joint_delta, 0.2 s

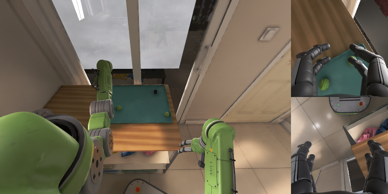R joints -15 -51 95 75 105 165 30, 370 -120 60, 0 0 -100, 0 100 0, 126, tips 18 -74 147, 18 74 147, -18 74 147, -18 -74 147. L joints 35 38 32 38 122 106 -76, 559 663 94, 3 53 -85, 100 -7 -1, 44, tips 18 30 146, 18 -30 147, -18 -30 147, -18 30 147. Torso joints 636. Base. Head 25 46. Camera 106 36 664, 63 29 -72, 42 -91 0

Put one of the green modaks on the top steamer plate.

R500499501500500500500500 L473583413450514436581499t500500500i500500500m500500500r500500500 B500500500 E499500
